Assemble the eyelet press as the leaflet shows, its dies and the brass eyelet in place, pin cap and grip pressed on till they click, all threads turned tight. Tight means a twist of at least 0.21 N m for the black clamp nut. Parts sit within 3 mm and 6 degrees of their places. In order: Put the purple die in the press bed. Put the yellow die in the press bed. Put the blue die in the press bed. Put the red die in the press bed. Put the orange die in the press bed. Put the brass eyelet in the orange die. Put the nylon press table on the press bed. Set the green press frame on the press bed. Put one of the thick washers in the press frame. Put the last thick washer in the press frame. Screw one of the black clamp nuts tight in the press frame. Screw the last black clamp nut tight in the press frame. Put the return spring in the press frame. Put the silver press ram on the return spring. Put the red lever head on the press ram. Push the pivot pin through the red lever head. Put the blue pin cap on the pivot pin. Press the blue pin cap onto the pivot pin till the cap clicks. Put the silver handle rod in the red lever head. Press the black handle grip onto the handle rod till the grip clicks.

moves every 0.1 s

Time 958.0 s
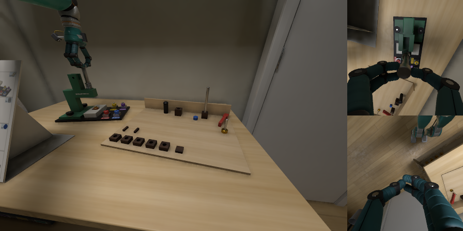C526 R589481227501600501420500560000t500493645i512503646m488503646e614441160 L398507387501600493491507599019t500518629i512482631m488482631e406458318 E537526

L500505500
L501505500
L501505499
L500505499
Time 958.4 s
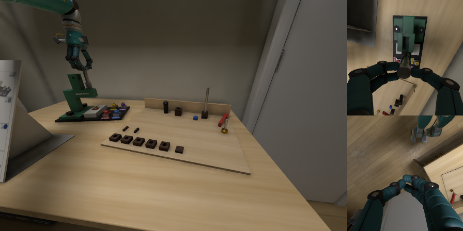C526 R589481227501600501420500560000t500493645i512503646m488503646e614441160 L399509387501600493492507599019t500518629i512482630m488482631e405459318 E537526

L499505500
L500505500
L500503500
L500501500
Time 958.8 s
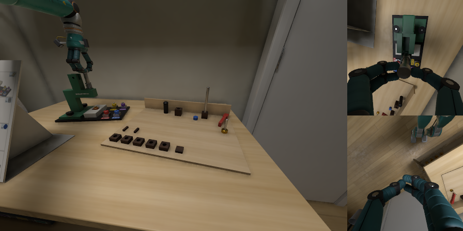C526 R589481227501600501420500560000t500493645i512503646m488503646e614441160 L398512387501600493492507599019t500518629i512482631m488482631e405460317 E537526

hold
hold
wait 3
L500503500
L500507500
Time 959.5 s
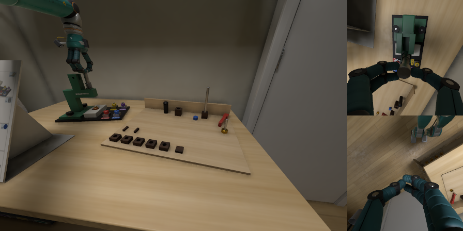C526 R589481227501600501420500560000t500493645i512503646m488503646e614441160 L398512388501600493491507599019t500518629i512482631m488482631e405461318 E537526

L500513500
L500518500
L500519500
L500516499
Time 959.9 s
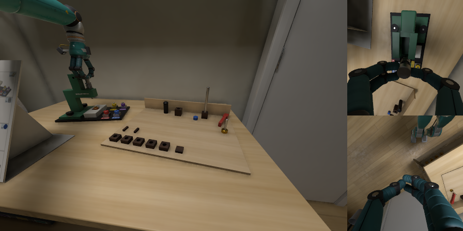C526 R589481227501600501420500560000t500493645i512503646m488503646e614441160 L398519388501600493491507599019t500518629i512482631m488482631e404464317 E537526

L500510500
L500506500t500495498i500505498m500505498
L500503500t500498499i500502499m500502499
Lt500501500i500499500m500499500
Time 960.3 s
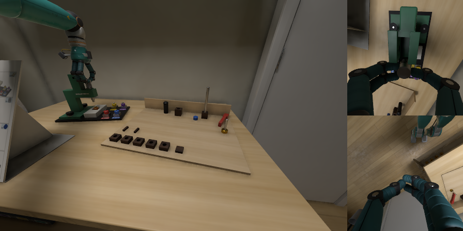C526 R589481227501600501420500560000t500493645i512503646m488503646e614441160 L398523388501600493491507599019t500518629i512482631m488482631e403465317 E537526

Lt500502500i500498500m500498500
Lt500504500i500496500m500496500
hold
hold
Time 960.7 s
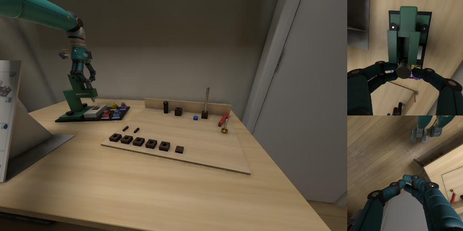C526 R589481227501600501420500560000t500493645i512503646m488503646e614441160 L398523388501600493492507599027t500522629i512478631m488478631e404465317 E537526

hold
Lt500504500i500497500m500497500
L500499500m500497500
L500497500
L500493500
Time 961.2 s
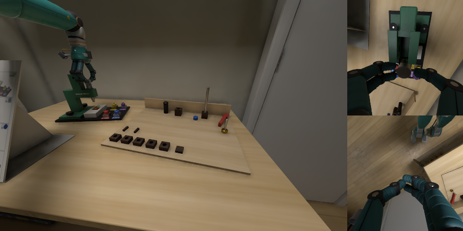C526 R589481227501600501420500560000t500493645i512503646m488503646e614441160 L398522387501600493492507599033t500526629i512475631m488476631e404465317 E537526

L500489501
L500482502
L500477502
L500474502
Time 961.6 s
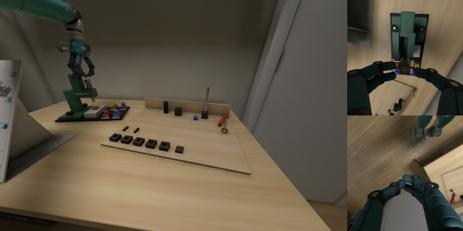C526 R589481227501600501420500560000t500493645i512503646m488503646e614441160 L398515388501600493492507599033t500526629i512475631m488475631e405462318 E537526

L500475501
L500481500
L500488500
L500494500
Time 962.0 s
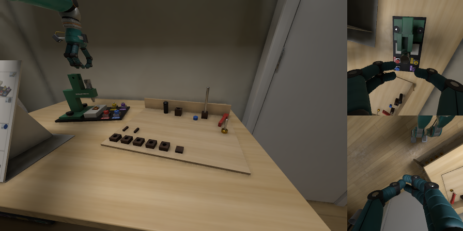C526 R589481227501600501420500560000t500493645i512503646m488503646e614441160 L398507388501600493491507599034t500526629i512475631m488475631e408458319 E537526

L500498501
hold
hold
B500500499
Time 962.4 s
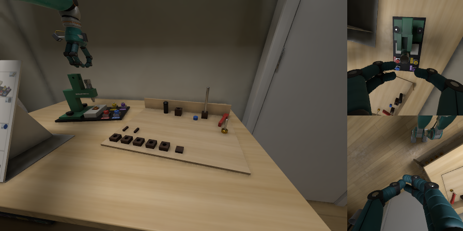C526 R589481227501600501420500560000t500493645i512503646m488503646e614441160 L398506388501600493492507599034t500526629i512475631m488475631e409458319 E537526

B501500490
B502499474
B503498457
B503497444
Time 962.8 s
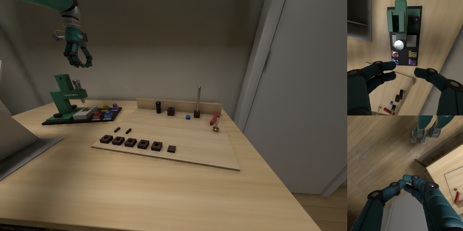C526 R589481227501600501420500560000t500493645i512503646m488503646e614441160 L398506388502600493491507599034t500526629i512475631m488475631e409458319 E537526

B503497437
B504497436
B504497442
B503497453
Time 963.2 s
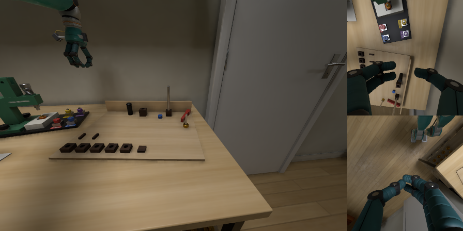C526 R589481227501600501420500560000t500493645i512503646m488503646e614441160 L398506388501600493491507599034t500526629i512475631m488475631e409458320 E537526

B502498469
B501499487
hold
hold
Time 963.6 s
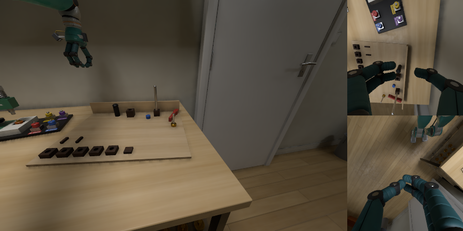C526 R589481227501600501420500560000t500493645i512503646m488503646e614441160 L398506388501600493491507599034t500526629i512475631m488475631e409458320 E537526

hold
hold
hold
hold
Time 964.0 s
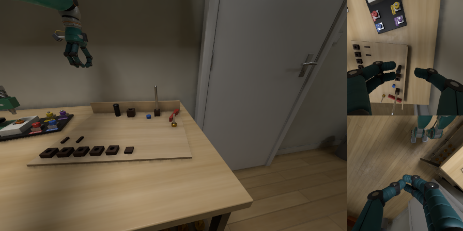C526 R589481227501600501420500560000t500493645i512503646m488503646e614441160 L398506388501600493491507599034t500526629i512475631m488475631e409458320 E537526

hold
L509500500500497500500t500498500i500501499m500501499
L520500500500494501500t500495499i500502499m500503499
L534500500500490501500t500495501i500503500m500504500
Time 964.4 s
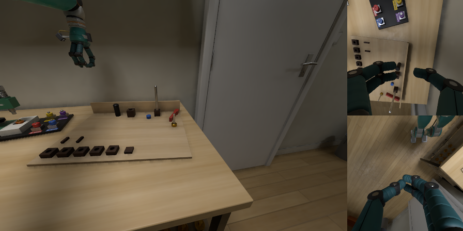C526 R589481227501600501420500560000t500493645i512503646m488503646e614441160 L404506389501600493485507599029t500523629i512476630m488477630e408458319 E537526

L545500500501487501500t500498500i500501500m500501500
L552500500501485501500t500497499i500503499m500503499
L554500500501485501500t500499500i500503500m500502500
L554500500501485500500t500500499i500502500m500502500
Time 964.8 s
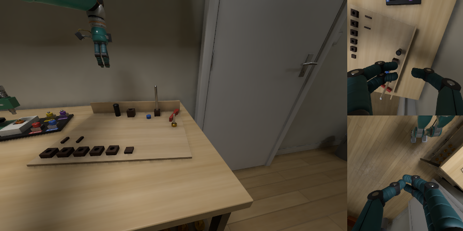C526 R589481227501600501420500560000t500493645i512503646m488503646e614441160 L426506389500600495464505593024t500520629i512479630m488480630e409459319 E537526

L553500501501484500500t500501501i500501501
L552501501501484501500t500499500i500501500m500501500
L553501500501484501500t500501501i500500501m500500501
L553500500501484500500
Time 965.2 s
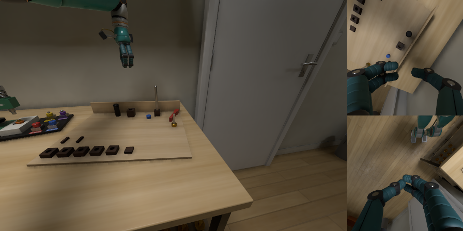C526 R589481227501600501420500560000t500493645i512503646m488503646e614441160 L449506389501600496443503582024t500521629i512480631m488480631e418461323 E537526

L553501500501484500500t500501500
L553506501501484501500
L551512501501484501500
L548520500501483500500
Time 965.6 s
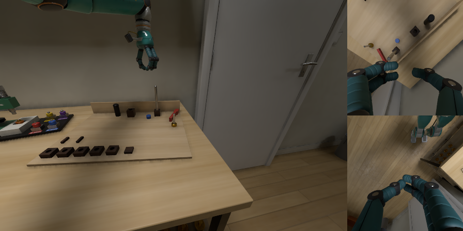C526 R589481227501600501420500560000t500493645i512503646m488503646e614441160 L472510389500600498425502566025t500521629i512479631m488480631e433463327 E537526

L544527500501483500500i500501500
L540534500501484500500
L536538500501484501500
L534541500501484501500
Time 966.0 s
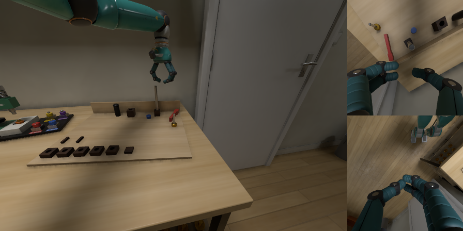C526 R589481227501600501420500560000t500493645i512503646m488503646e614441160 L489525389500600499411500546024t500521629i512480631m488480631e447469327 E537526

L532541498501486500500
L527543492501489500500
L520544486501492500500
L513543481501495500500
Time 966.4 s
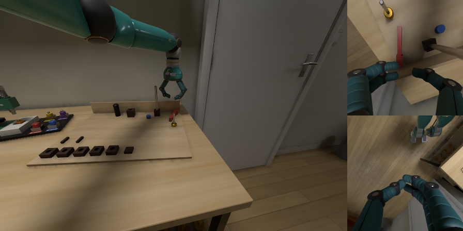C526 R589481227501600501420500560000t500493645i512503646m488503646e614441160 L499544385500600500405500531024t500521629i512480631m488480631e456478325 E537526

L507537480
L503527483
L502517489
L501508495
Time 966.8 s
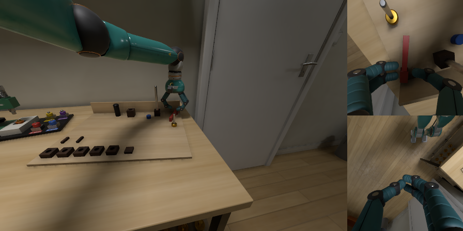C526 R589481227501600501420500560000t500493645i512503646m488503646e614441160 L501554379500600500405500531024t500521629i512480631m488480631e451485325 E537526

hold
hold
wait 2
L500503499
L499508497500500499500
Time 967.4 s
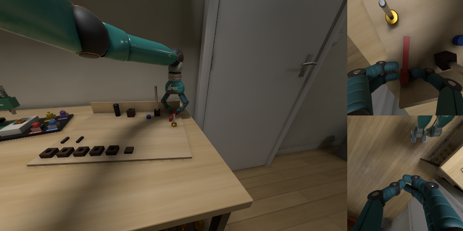C526 R589481227501600501420500560000t500493645i512503646m488503646e614441160 L501555379500600500405500531024t500521629i512480631m488480631e451486324 E537526

L499513497
L499515498
L500513499
L500509499
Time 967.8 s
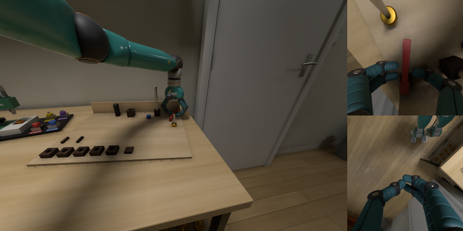C526 R589481227501600501420500560000t500493645i512503646m488503646e614441160 L501561378501600500405501531024t500521629i512480631m488480631e451489324 E537526

hold
hold
Lt500496501i500505500m500505500
Lt500495501
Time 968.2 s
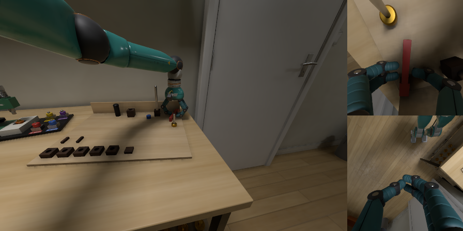C526 R589481227501600501420500560000t500493645i512503646m488503646e614441160 L501561378501600500405501531021t500520629i512482631m488482631e451489324 E537526

Li500505499m500506499
Lt500496500i500506500m500506500
Li500505500m500505500
Lt500497500i500505500m500505500
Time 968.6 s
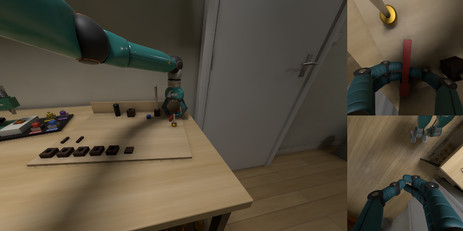C526 R589481227501600501420500560000t500493645i512503646m488503646e614441160 L501561378501600500405501531010t500515630i512488631m488488631e451489324 E537526

Lt500496500i500501500m500500499
Lt500498498i500503498m500503498
Lt500492494i500507496m500508496
Lt500487490i500513492m500513493
Lt500485489i500513492m500513492
Lt500485490i500514492m500514492
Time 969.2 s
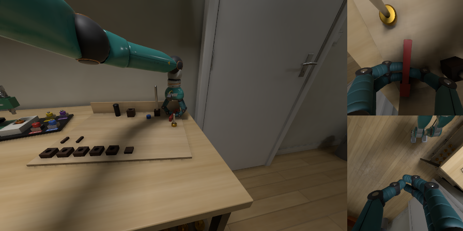C526 R589481227501600501420500560000t500493645i512503646m488503646e614441160 L501561378501600500405501531006t500514629i512490630m488490630e451489324 E537526

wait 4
L500499500
hold
hold
L500492498
L500483496
L499470492
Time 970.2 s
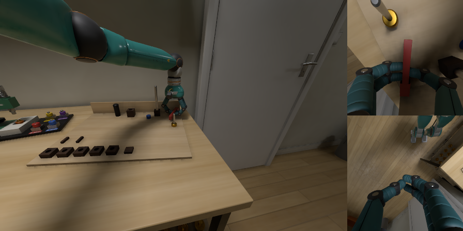C526 R589481227501600501420500560000t500493645i512503646m488503646e614441160 L501558377501600500405501531006t500514629i512490630m488490630e449488324 E537526

L498459488
L498453490
L499452494
L501452501
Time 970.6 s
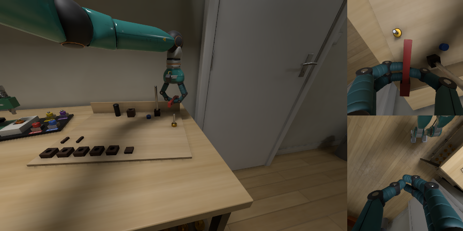C526 R589481227501600501420500560000t500493645i512503646m488503646e614441160 L500539373501600501405501531006t500514629i512490630m488490630e441479326 E537526

L501452508
L501456510
L502461509
L502472507
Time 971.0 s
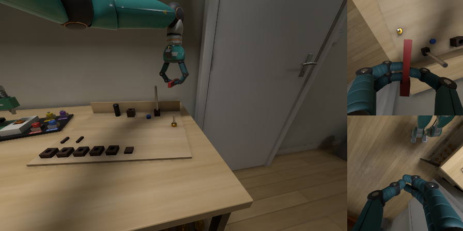C526 R589481227501600501420500560000t500493645i512503646m488503646e614441160 L501520377501600500405501531006t500514629i512490630m488490630e444470327 E537526

L501482504
L500492502
hold
hold
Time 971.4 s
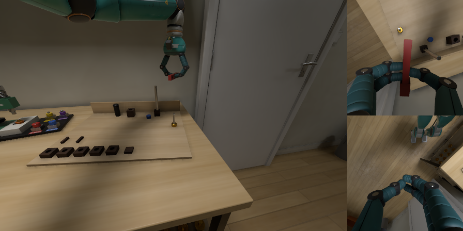C526 R589481227501600501420500560000t500493645i512503646m488503646e614441160 L501516378501600500405501531006t500514629i512490630m488490630e446468327 E537526

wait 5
L500500500
hold
hold
hold
B497502503
B488508510
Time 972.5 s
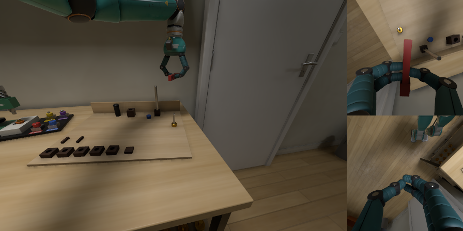C526 R589481227500600501420500560000t500493645i512503646m488503646e613441160 L501516378501600500405501531006t500514629i512490630m488490630e446468327 E537526

L498499500 B475515520
B462522530
B454527536
B450529539
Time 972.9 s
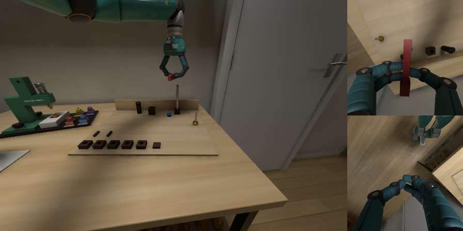C526 R589481227500600501420500560000t500493645i512503646m488503646e614441160 L501516378501600500405501531006t500514629i512490630m488490630e446468327 E537526

B451528539
B457524535
B467519527
B478513518
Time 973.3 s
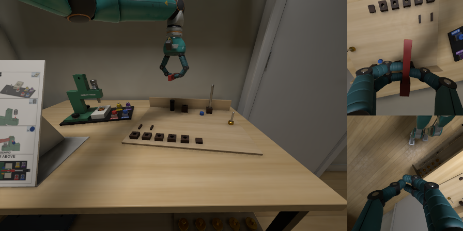C526 R589480227501600501420500560000t500493645i512503646m488503646e614441160 L501516378501600500405501531006t500514629i512490630m488490630e447468328 E537526

hold
hold
hold
hold
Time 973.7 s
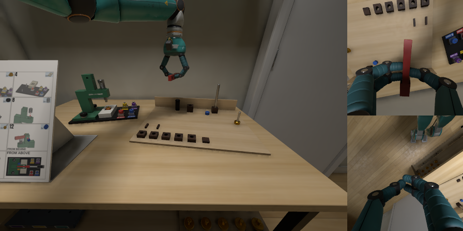C526 R589481227500600501420500560000t500493645i512503646m488503646e613441160 L501516378501600500405501531006t500514629i512490630m488490630e446468327 E537526

hold
hold
hold
hold
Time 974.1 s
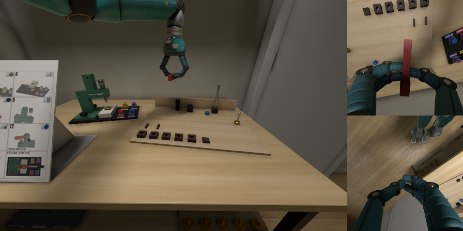C526 R589481227501600501420500560000t500493645i512503646m488503646e614441160 L501516378501600500405501531006t500514629i512490630m488490630e446468327 E537526

hold
hold
L489498501500505500500
L477498503500511500500
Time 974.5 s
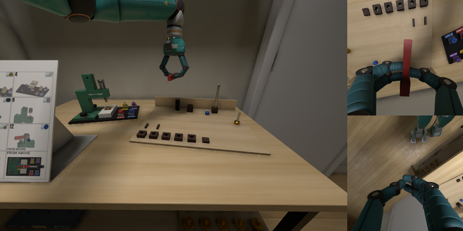C526 R589481227501600501420500560000t500493645i512503646m488503646e614441160 L499516378501600500406501533006t500514629i512490630m488490630e445468327 E537526

L459497505500518500500
L446495506500525500500
L438494507500528500500
L437494507499529500500
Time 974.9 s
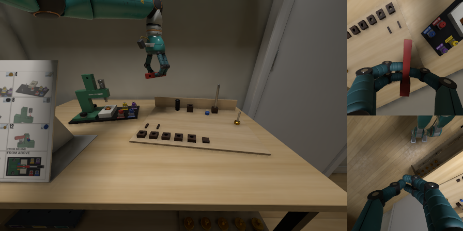C526 R589481227501600501420500560000t500493645i512503646m488503646e614441160 L478514381501600500422500563006t500514629i512490630m488490630e428466326 E537526

L437494507499529500500
L438494507499529500500
L437495508500529500500
L437495508500529500500
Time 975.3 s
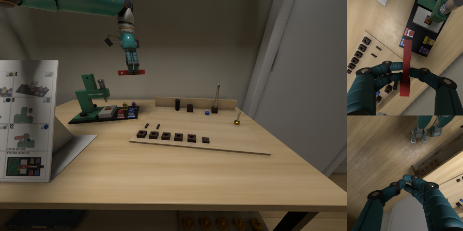C526 R589481227501600501420500560000t500493645i512503646m488503646e614441160 L451512384500600500455500590006t500514629i512490630m488490630e411462321 E537526

L441494507500527500500
L448496506500524500500
L460502505500519501500
L472509503500514501500
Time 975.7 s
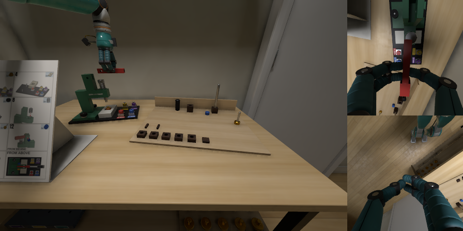C526 R589481227501600501420500560000t500493645i512503646m488503646e614441160 L428511386500600500489500599006t500514629i512490630m488490630e403460317 E537526

L485511501500508500500
L494509501500503500500
L499505500
hold
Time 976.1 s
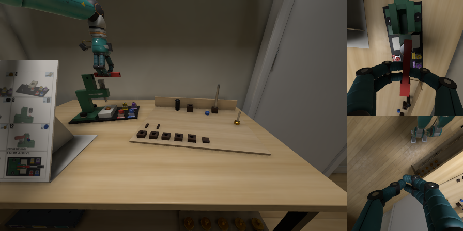C526 R589481227501600501420500560000t500493645i512503646m488503646e614441160 L424515387500600499497501600006t500514629i512490630m488490630e402461316 E537526

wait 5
L501499500
hold
hold
hold
L499500500
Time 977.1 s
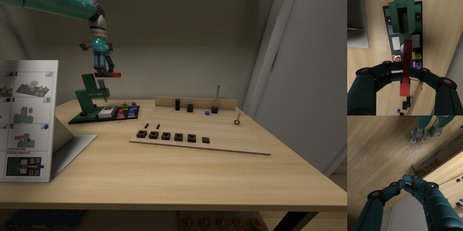C526 R589481227501600501420500560000t500493645i512503646m488503646e614441160 L424515387500600499496501600006t500514629i512490630m488490630e402461316 E537526

L497501499
L496502498
L496502497499500499500
L495501497
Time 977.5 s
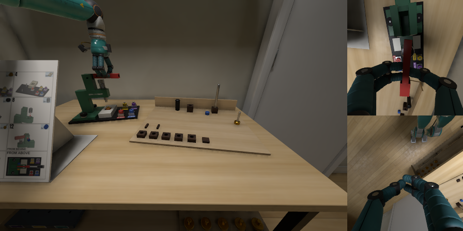C526 R589481227501600501420500560000t500493645i512503646m488503646e614441160 L423517386500600499497501600006t500514629i512490630m488490630e401461315 E537526

L495500496
L496499497500498500500
L497500501500494500500
L498500504500491500500
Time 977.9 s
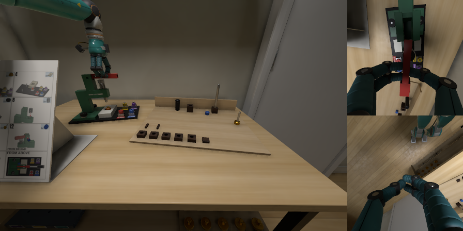C526 R589481227501600501420500560000t500493645i512503646m488503646e614441160 L421517386501600499491501600006t500514629i512490630m488490630e400461315 E537526

L497500504500491500500
L496500503500493501500
L495500502500495501500
L495500501500497500500
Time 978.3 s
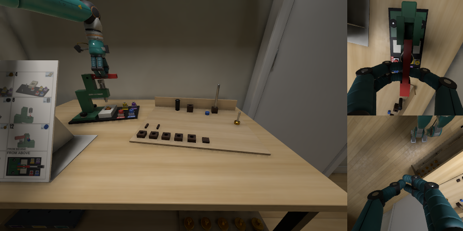C526 R589481227501600501420500560000t500493645i512503646m488503646e614441160 L419517387500600498481502598006t500514629i512490630m488490630e401461315 E537526

L494500500
L494500499
L494500499
L494500499
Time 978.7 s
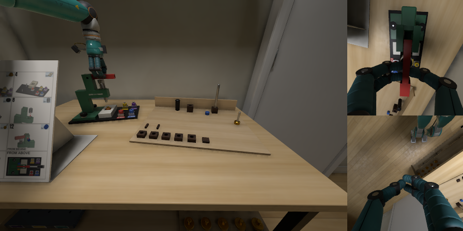C526 R589481227501600501420500560000t500493645i512503646m488503646e614441160 L417517387501600499481502598006t500514629i512490630m488490630e400461315 E537526

L495501499
L495501499
L495501499
L495500499
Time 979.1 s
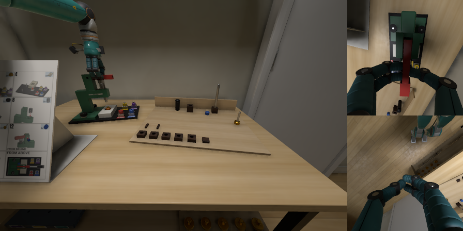C526 R589481227501600501420500560000t500493645i512503646m488503646e614441160 L415518386500600499481502598006t500514629i512490630m488490630e399461314 E537526

L495500499
L496500499
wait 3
Lt500491495i500508496m500508496
Lt500499500i500501500m500501500
Lt500501500i500499500m500499500
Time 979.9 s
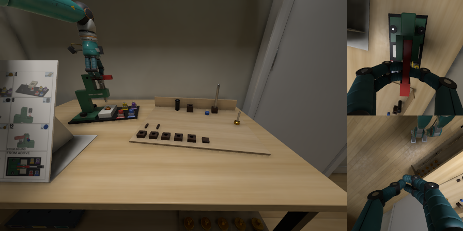C526 R589481227501600501420500560000t500493645i512503646m488503646e614441160 L414518386501600499481501598007t500514629i512490631m488490631e398461314 E537526

Lt500503500i500497500m500497500
Lt500503499i500496499m500496499
hold
hold
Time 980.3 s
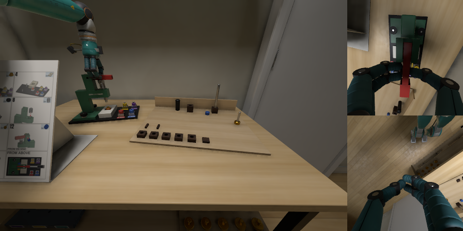C526 R589481227501600501420500560000t500493645i512503646m488503646e614441160 L413518386500600499481501598014t500517629i512486630m488486630e398460314 E537526

Lt500499500i500498500m500498500
L501497500t500502500i500496500m500496500
L500489500
L500482500
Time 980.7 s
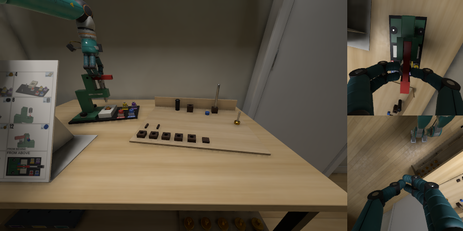C526 R589481227501600501420500560000t500493645i512503646m488503646e614441160 L413515386500600499481501598019t500519629i512482630m488482630e398460314 E537526

L500480500t500501501
L501484501
L500492500
hold
